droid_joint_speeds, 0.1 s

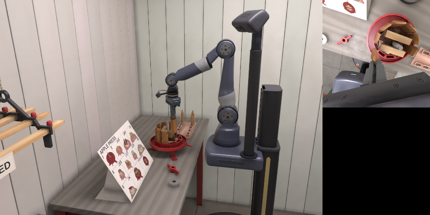R joints -3 9 106 -1 65 -33, 376 12 265, 0 0 -100, 59 -81 0, 5. Torso joints 577. Base. Camera 19 1513 817, 26 -92 -31, -96 -26 -3

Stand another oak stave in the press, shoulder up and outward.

[0.05, 0.31, 0.23, 0.00, -0.54, -0.05, 1.00, 0.000, 0.000, 0.000, 0.00]
